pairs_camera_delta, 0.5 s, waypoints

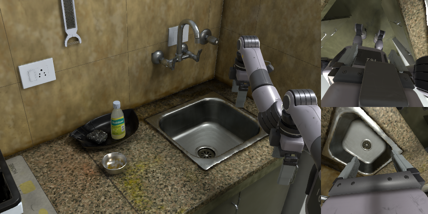R 289 -40 1272, -4 82 57, -4 57 -82, 94. L 327 162 924, -2 83 56, 14 -55 82, 94. Camera 1745, 2 -83 -55

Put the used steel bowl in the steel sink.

R: position x=-114 y=+6 z=+34 rotation rx=+9.0 ry=-32.6 rz=-11.6 grip=-18 | L: position x=-47 y=+22 z=-34
